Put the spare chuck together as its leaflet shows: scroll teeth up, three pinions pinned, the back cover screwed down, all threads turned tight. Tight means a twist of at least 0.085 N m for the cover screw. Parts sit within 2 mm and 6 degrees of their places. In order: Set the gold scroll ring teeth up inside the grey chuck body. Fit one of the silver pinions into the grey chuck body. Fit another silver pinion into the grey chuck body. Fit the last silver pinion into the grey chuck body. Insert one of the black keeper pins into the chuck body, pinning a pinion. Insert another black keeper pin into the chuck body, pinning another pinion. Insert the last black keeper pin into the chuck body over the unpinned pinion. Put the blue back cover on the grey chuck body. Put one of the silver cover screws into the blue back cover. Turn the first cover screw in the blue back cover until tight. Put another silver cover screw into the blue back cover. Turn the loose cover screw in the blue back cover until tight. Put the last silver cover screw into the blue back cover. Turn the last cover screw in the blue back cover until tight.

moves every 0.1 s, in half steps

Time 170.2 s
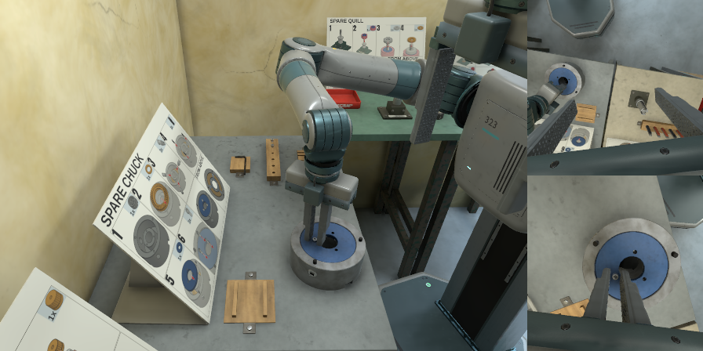C536 R524643391500600500591500459017e520576476 L553560338500600500532500405128e625522304

R502498502500432500500
hold
hold
hold
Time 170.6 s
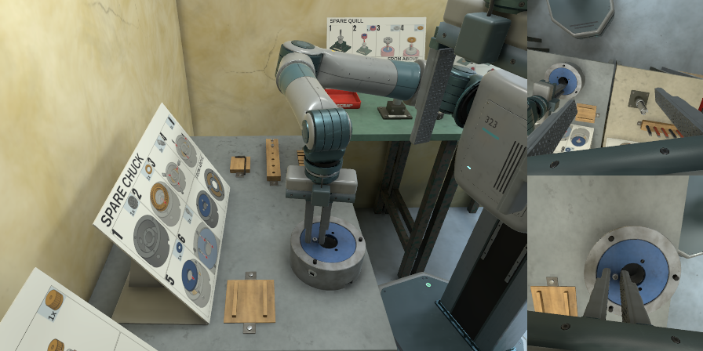C536 R524643391500600500599500488017e520577476 L553560338500600500532500405128e625522304

hold
R502498502500546502483
R502498502500594502500e504484497
R502498502500632500500
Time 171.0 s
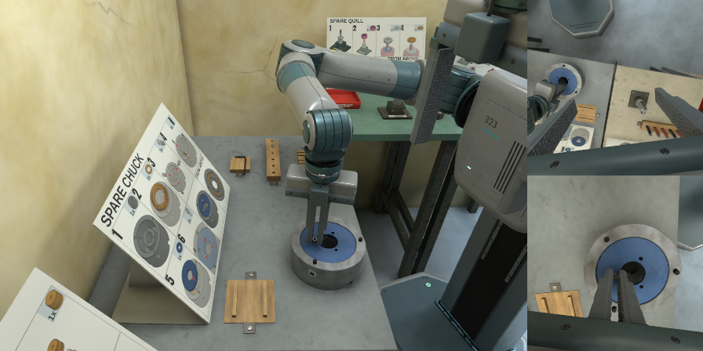C536 R525643391500600500595500469009e520576475 L553560338500600500532500405128e625522304

R502500502500646500500
R500500502498650500500e506476499
R500500502500650500500
R500500502500650500500
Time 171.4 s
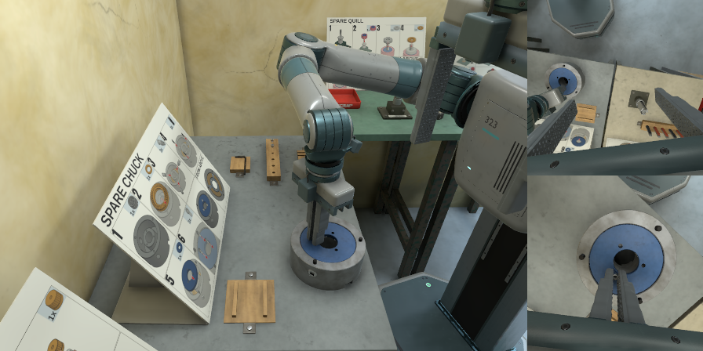C536 R525643391500600500543500410008e521572476 L553560338500600500532500405128e625522304

R500500502500652500500
R500500502500654500500e508474497
R500500502500656500500
R500500502500658502500
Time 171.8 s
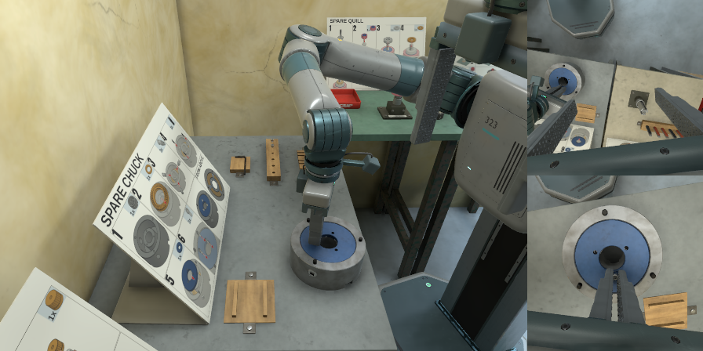C536 R525643391500600500461500408008e522568475 L553560338500600500532500405128e625522304

R501500504500658502500e511466494
R501500504500658502500
R501500504500658500500
R501500504500660500500e513464492
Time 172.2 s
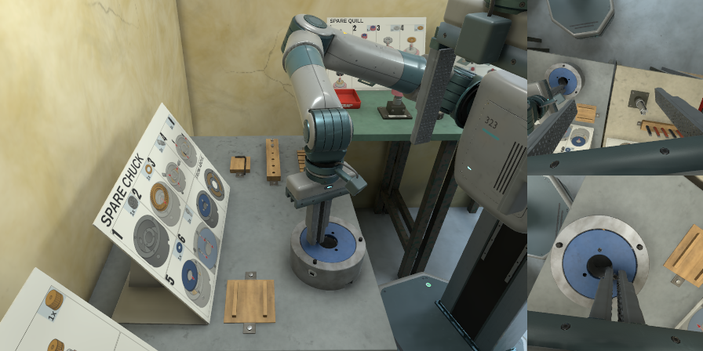C536 R525643390500600500404500471008e524562475 L553560338500600500532500405128e625522304

R501500504500660500500
R503500504500660500500
R503500504500658500500e518458485
R503500504500658500500
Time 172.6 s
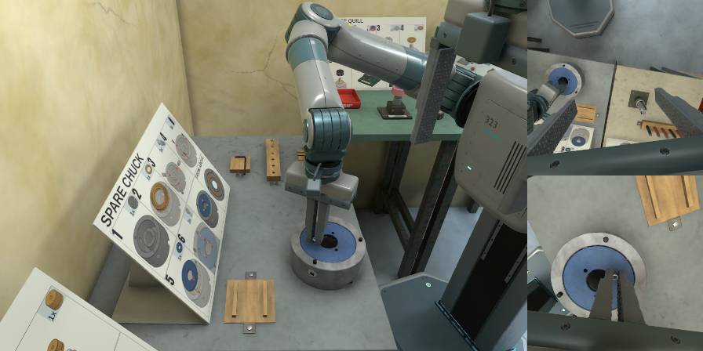C536 R524643390500600499417500556008e527556474 L553560338500600500532500405128e625522304

R503500504500658500500
R503500504502660500500
R503500504502660500500e527454476
R503500504502660500500
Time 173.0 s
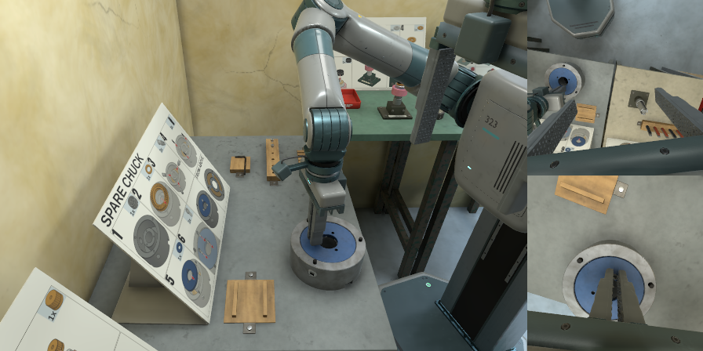C536 R524644391500600500490500599008e530548471 L553560338500600500532500405128e625522304

R503500504500660500500
R503500504500660500500e536448469
R502498502500658500500
R502498502500598500500
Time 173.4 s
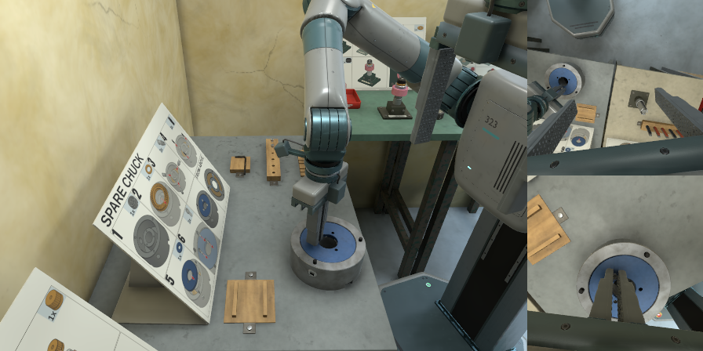C536 R524644391500600500570500571008e536539467 L553560338500600500532500405128e625522304

R502498502500502500510
R502498502500416500509
R500498502500366500500
R501498504500348500500
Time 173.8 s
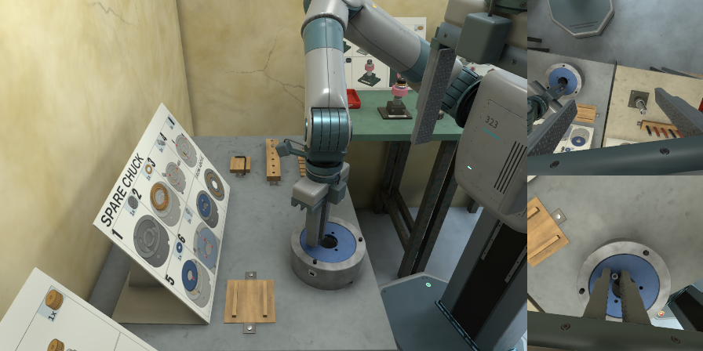C536 R525644391500600500557500582017e535541468 L553560338500600500532500405128e625522304

R500498502500342500500
R500498502500342500500e470552518
R500498502500342500500
R500498502500342500500
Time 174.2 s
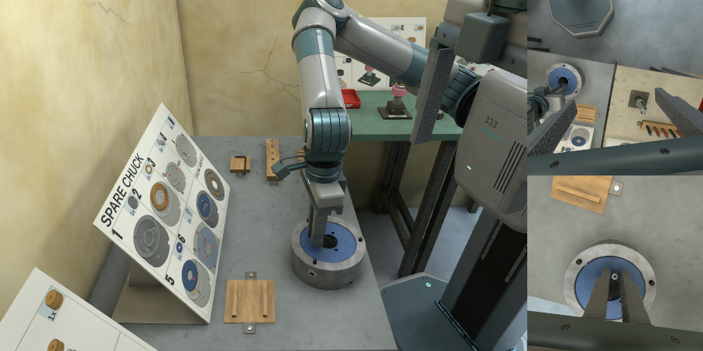C536 R524644391500600500473500596017e530550471 L553560338500600500532500405128e625522304

R502498502498340500500
R502500502498340500500e477548511
R502500502498340500500
R502498502500342500500
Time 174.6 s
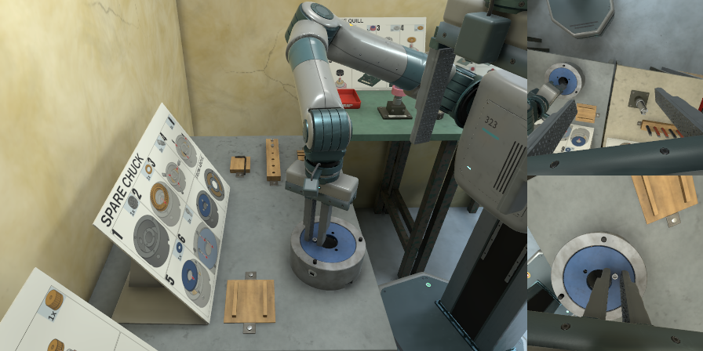C536 R524644391500600500409500541017e526557474 L553560338500600500532500405128e625522304

R502498502500342500500
R500498502500342500500e484542504
R500500502500340500500
R500498502500340500500
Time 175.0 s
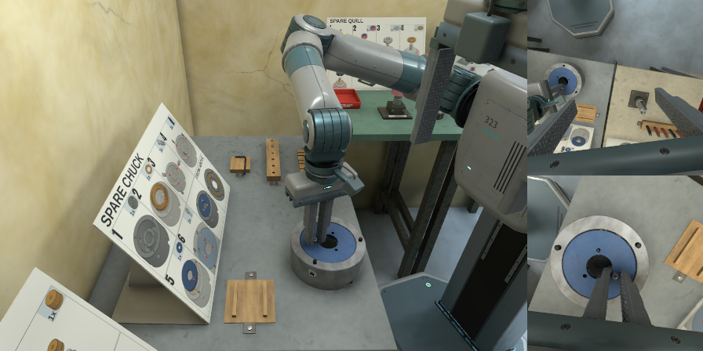C536 R524644391500600500410500456017e523564475 L553560338500600500532500405128e625522304

R502498502500340500500e488538502
R502498502500342500500
R503500504500346500500
R502500502500348500500e492530499
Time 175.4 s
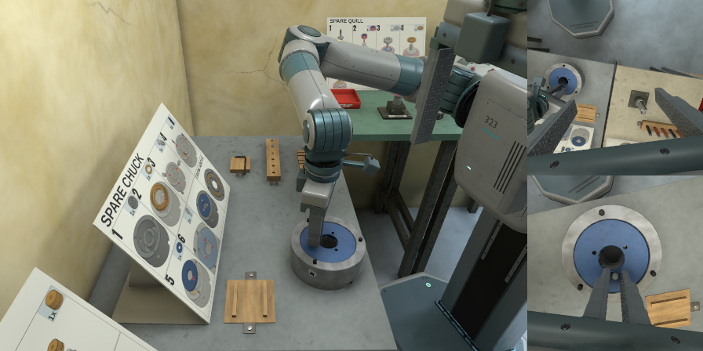C536 R525644391500600500477500403017e522569475 L553560338500600500532500405128e625522304

R502500502500348500500
R502498502500348500500
R502498502500348500500
R500498502500348500500e494528499
